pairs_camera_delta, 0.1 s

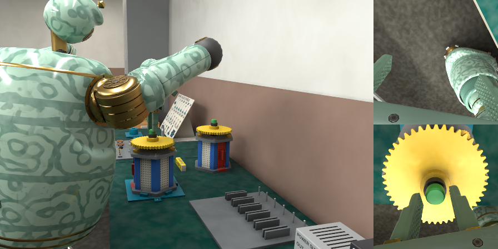R -130 11 1125, -1 98 20, 49 18 -85, 36. L -517 -102 1282, -2 98 20, 83 13 -54, 110. Base. Camera 487, 1 -98 -20

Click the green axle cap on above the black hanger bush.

R: position x=+3 y=-24 z=-12 | L: position x=+0 y=+0 z=+0 | base forward=+0 left=+0 turn_left=+0.0
